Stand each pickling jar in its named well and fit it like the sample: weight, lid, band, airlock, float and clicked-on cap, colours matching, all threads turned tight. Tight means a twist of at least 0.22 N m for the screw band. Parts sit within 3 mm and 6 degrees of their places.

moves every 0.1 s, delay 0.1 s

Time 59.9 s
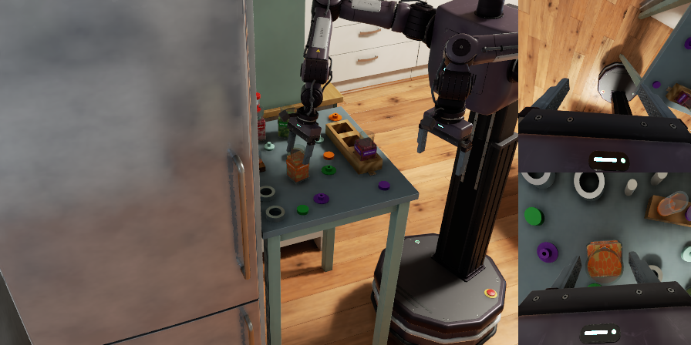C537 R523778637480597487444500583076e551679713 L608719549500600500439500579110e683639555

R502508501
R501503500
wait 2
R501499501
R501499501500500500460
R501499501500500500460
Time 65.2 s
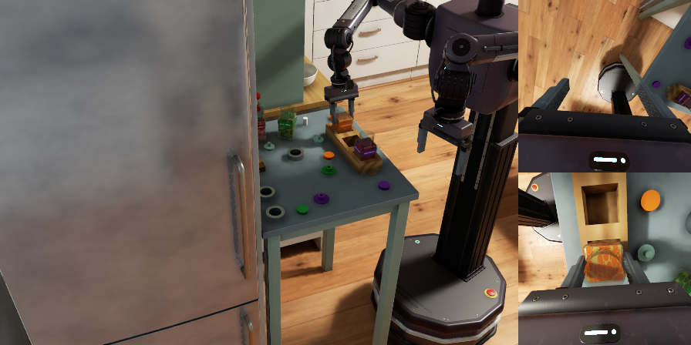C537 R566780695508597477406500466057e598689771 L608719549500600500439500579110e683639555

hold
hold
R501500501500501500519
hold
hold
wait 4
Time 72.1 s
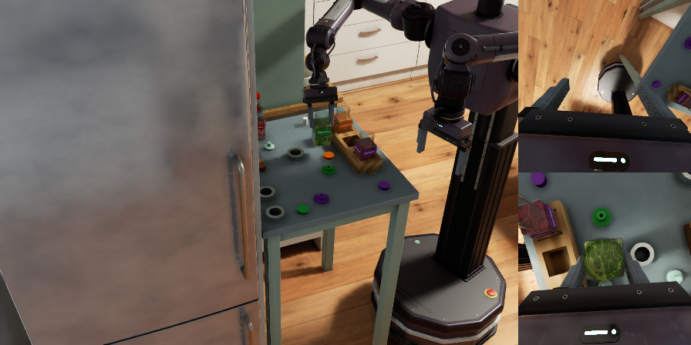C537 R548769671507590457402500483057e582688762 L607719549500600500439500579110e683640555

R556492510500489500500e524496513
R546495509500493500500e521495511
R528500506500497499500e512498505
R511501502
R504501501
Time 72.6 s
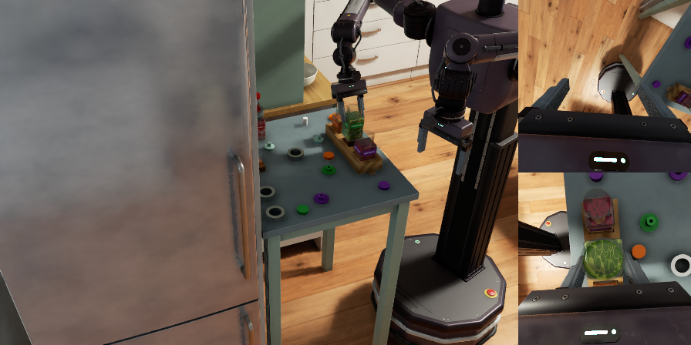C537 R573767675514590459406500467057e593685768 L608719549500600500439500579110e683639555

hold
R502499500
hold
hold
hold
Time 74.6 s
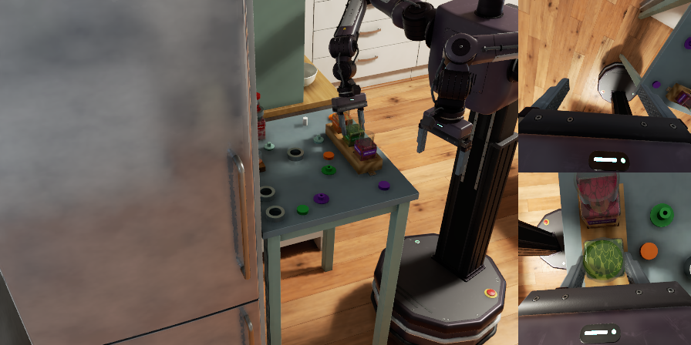C537 R574780675515590459406500467057e589686766 L608719549500600500439500579110e683639555

hold
hold
hold
hold
R502500500500500500514
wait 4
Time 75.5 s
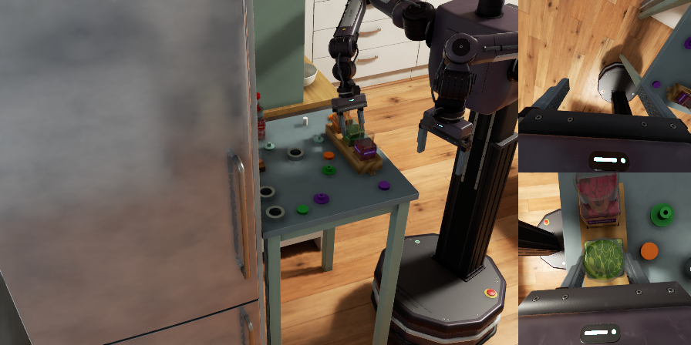C537 R574780675515590459406501466062e589686766 L608719549500600500439500579110e683639555

hold
R501499500
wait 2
R501489500
R501476500
R501464500
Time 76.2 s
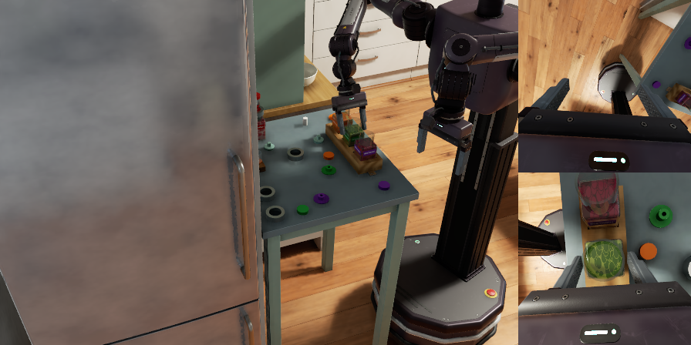C537 R573777675515590459406501467071e589686767 L607719549500600500439500579110e683639555

R501458499
R498464497e503504503
R493474493
R483485486
R474494482501502500500
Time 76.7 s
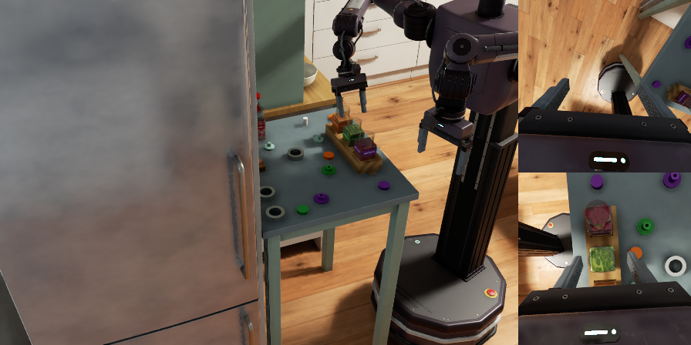C537 R571759673515590459406500467071e593686768 L608719549500600500439500579110e683640555

R469503481506514502500
R468508483512527503500
R473510490515534502500
R479509498516535500500
R486507503513529499500
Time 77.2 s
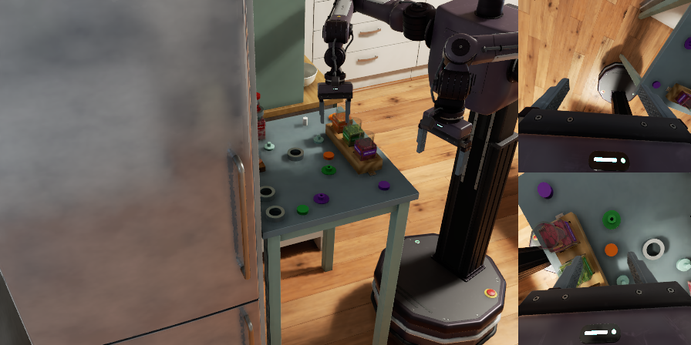C537 R554763665499596474400501507071e574690756 L607719549500600500439500579110e683640555

R491504505510522499500e481502480
R494504507509520498500e484498482
R495504507508520497500e485490481 Le498500500
R495505509509523495500e486482481 Le497501500
R495504512510526494500e488478480
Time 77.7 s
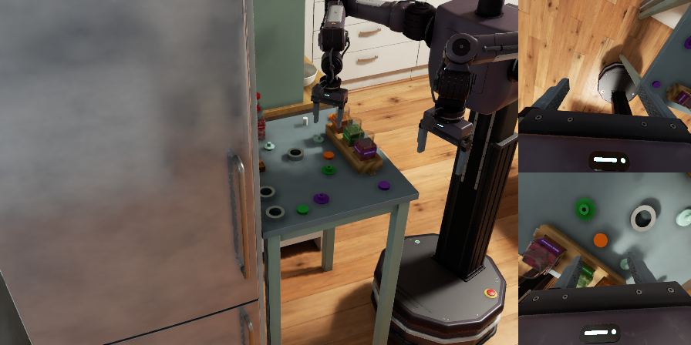C537 R549766668497600493413501548071e564690745 L608719549500600500439500579110e683639555

R496505516511530492500e490479482
R498505520511535489500e492483482
R500506522510539486500e495488488
R501508524508539484500e498495494
R500514525506532486500e500504501
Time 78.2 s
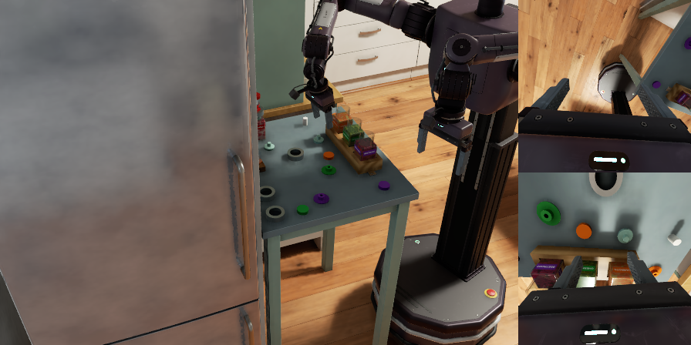C537 R547769678520598508459501591071e560680738 L608719549500600500439500579110e683639555

R498522527503522491500e503509506
R498526524501511495500
R499525515500504498500
R500522507
R501519503
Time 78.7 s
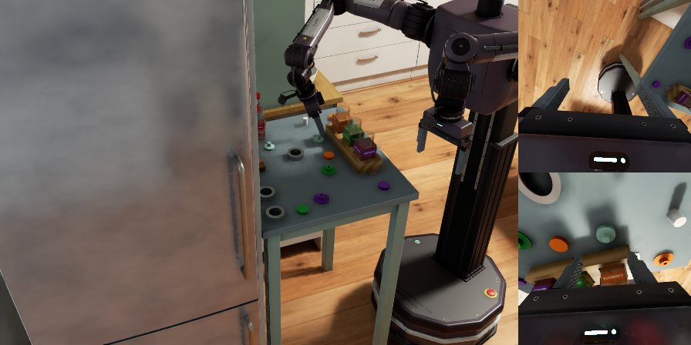C537 R546782689535594504488501599071e561684741 L607719549500600500439500579110e683640555

R501513501
R501508501
hold
R502500500
hold
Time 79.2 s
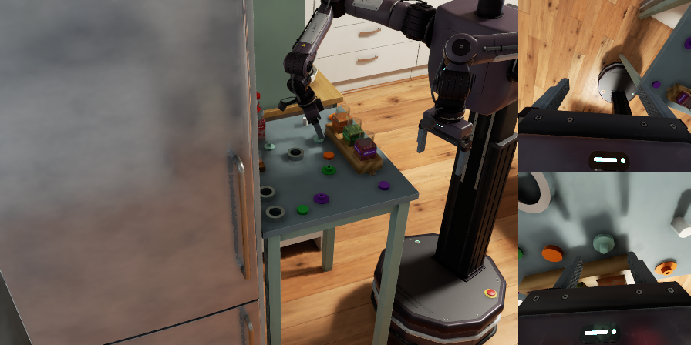C537 R546787690535594504487500599071e560686739 L608719549500600500439500579110e683640555

hold
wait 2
R501504500500500500460
R502509500500500500460
R502510500500500500460
R502510500
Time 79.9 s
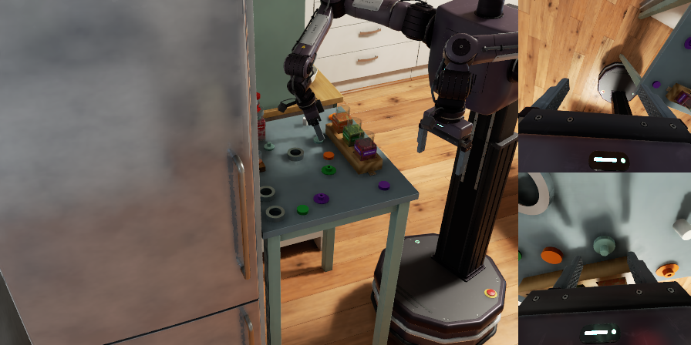C537 R546789690535594504487501599071e560686739 L608719549500600500439500579110e683640555

R502507500500500501469
R501504500
R501501500
hold
hold
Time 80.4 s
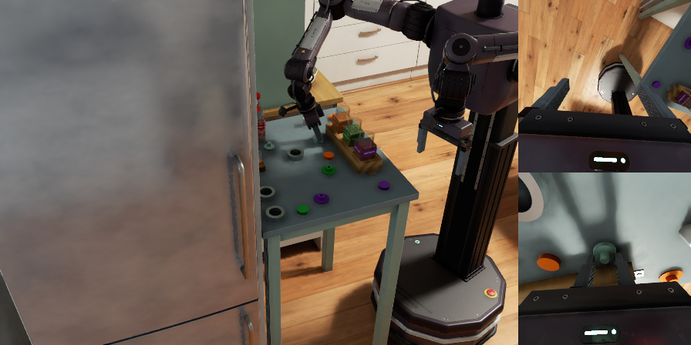C537 R546793690534594504487500599030e559687738 L608719549500600500439500579110e683640555

hold
hold
R501499500500500500470
hold
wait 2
R502493500500501500500
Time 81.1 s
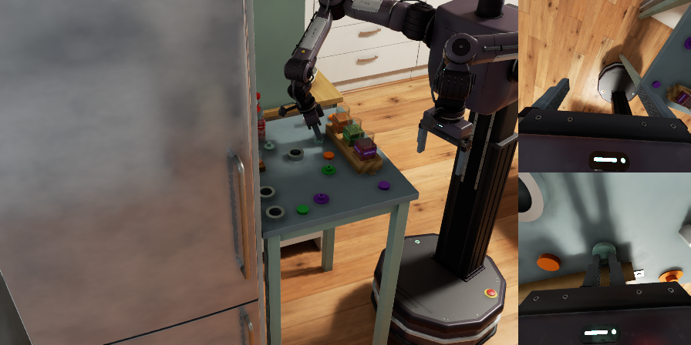C537 R546793690534594504487501599012e559687738 L608719549500600500439500579110e683640555

R502483500500503500500
R502471498500509500500
R504460496500516500500
R508456493500521500500
R511458490501524499500
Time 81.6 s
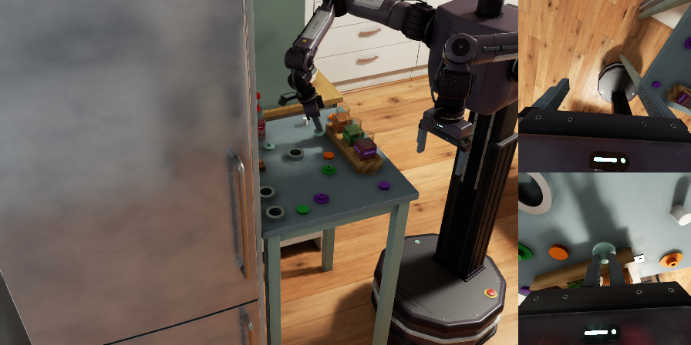C537 R546784689534594500497501600012e563686744 L607719549500600500439500579110e683640555

R514462486500526499500e513498515
R518468480500527500500
R523476476500528500500
R527482477500528499500
R527486482500525499500e513511512
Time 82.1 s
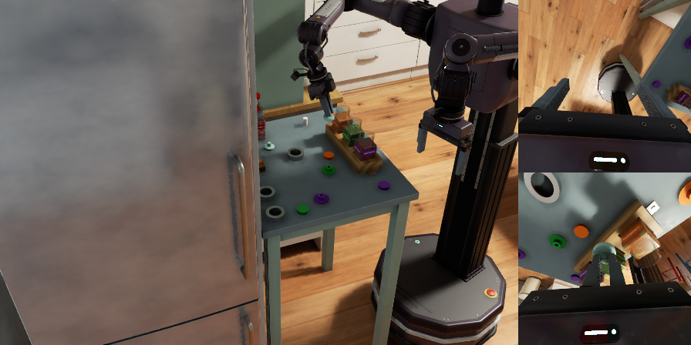C537 R554763680530594483548500588012e572687754 L608719549500600500439500579110e683639555

R522489492500519500500e514512512
R516491502500514500500
R510493509499511499500
R505494513499509499500e516501512 Le497499500
R503495514500508500500e515498511
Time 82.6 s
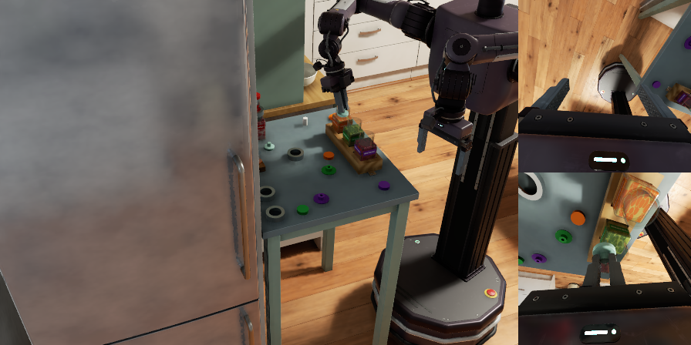C537 R564758677523594474575501566012e581693761 L608719549500600500439500579110e683640555

R504496514501508500500e515497510
R504495513501508500500e515497509
R505496518500509500500e524498512
R505499528500512500500e536498516
R504503531500511500500e536493516
